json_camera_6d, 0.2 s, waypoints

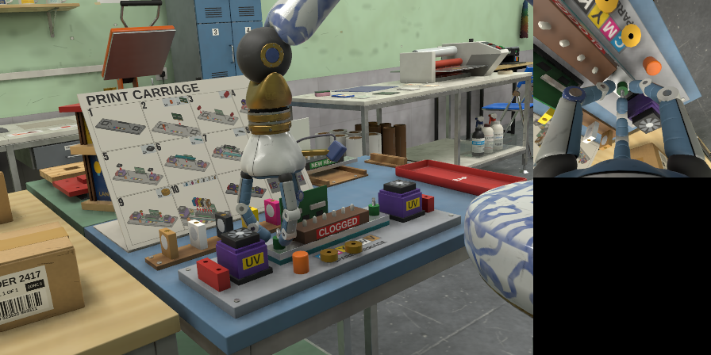R 17 79 754, 8 97 24, -59 24 -77, 23, tips 0 -20 146, 17 10 146, -17 9 146. Base. Camera 304, -8 -97 -24
{"arm": {"position": [0.017, 0.079, 0.754], "rotation": [0.804, 0.079, -0.589, -0.589, 0.242, -0.771], "gripper": 0.023, "thumb": [0.000, -0.020, 0.146], "index": [0.017, 0.010, 0.146], "middle": [-0.017, 0.009, 0.146]}, "base": [0.000, 0.000, 0.000]}

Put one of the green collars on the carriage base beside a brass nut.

{"arm": {"position": [0.017, 0.082, 0.755], "rotation": [0.810, 0.078, -0.582, -0.582, 0.243, -0.776], "gripper": 0.023, "thumb": [0.000, -0.020, 0.146], "index": [0.018, 0.010, 0.146], "middle": [-0.017, 0.010, 0.146]}, "base": [0.001, 0.000, 0.001]}
